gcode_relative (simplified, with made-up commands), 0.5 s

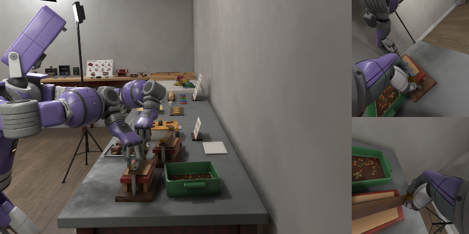R 535 -260 120, 0 0 -100, 70 -72 0, 20, tips 15 30 124, 24 64 125, 6 65 125, -11 42 56. L 549 -51 120, -1 0 -100, 28 96 0, 19, tips 17 -31 124, 23 -63 125, 6 -66 125, -10 -42 57. Base. Camera 678 -1327 490, 0 98 -20, 100 0 -3

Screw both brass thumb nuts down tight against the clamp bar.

T1 G91 G1 X0.5 Y0.3 Z-0.1 A0.2 B0.1 C29.5 S26.4
T1 M100 (thumb) 0.3 -11.7 2.4
T1 M100 (index) 0.4 7.8 1.5
T1 M100 (middle) 0.0 9.5 1.5
T1 M100 (ring) 0.9 -1.1 0.2
T2 G91 G1 X1.6 Y0.1 Z-1.2 A0.1 B-0.2 C29.4 S25.5
T2 M100 (thumb) 1.6 10.8 2.5
T2 M100 (index) 0.5 -6.4 0.9
T2 M100 (middle) 0.0 -8.1 1.1
T2 M100 (ring) 0.0 1.1 0.0
